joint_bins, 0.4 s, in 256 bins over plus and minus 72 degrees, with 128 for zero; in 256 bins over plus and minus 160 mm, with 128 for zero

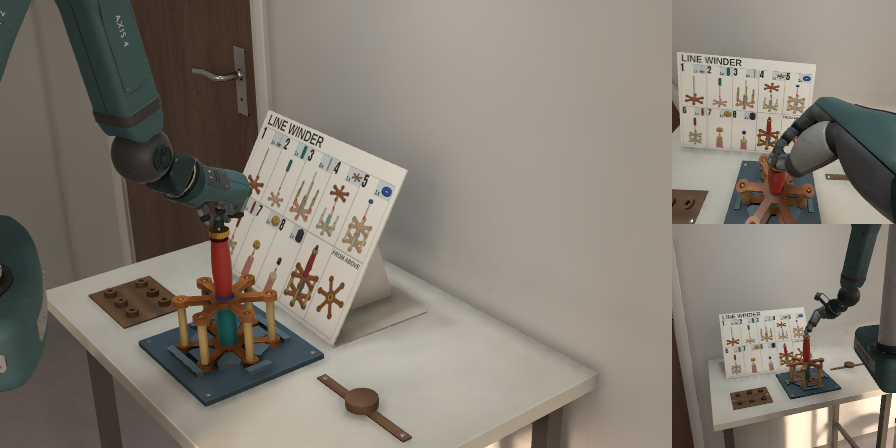R joints -38 26 141 -37 50, 410 315 992, 0 59 -81, 100 -1 0, 4, tips 15 33 124, 16 58 125, 6 45 62. Torso joints 716. Camera 184 -971 1538, 28 87 -40, 95 -31 -3

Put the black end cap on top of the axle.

128 128 128 128 128 9 127 119 130 127 136 131 128 128 128 128
